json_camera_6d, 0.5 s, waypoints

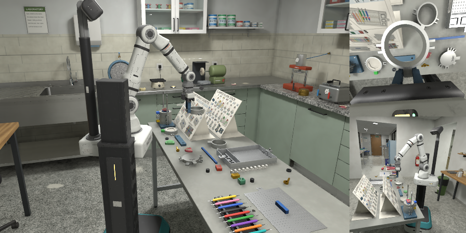R 88 -40 1738, 1 96 29, 28 28 -92, 22. Base. Camera 713, 0 -95 -30
{"arm": {"position": [0.088, -0.040, 1.738], "rotation": [0.961, -0.093, 0.261, 0.277, 0.280, -0.919], "gripper": 0.022}, "base": [0.000, 0.000, 0.000]}

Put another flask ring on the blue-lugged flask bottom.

{"arm": {"position": [-0.011, -0.134, 1.860], "rotation": [0.960, -0.091, 0.264, 0.279, 0.285, -0.917], "gripper": 0.000}, "base": [0.000, 0.000, 0.000]}
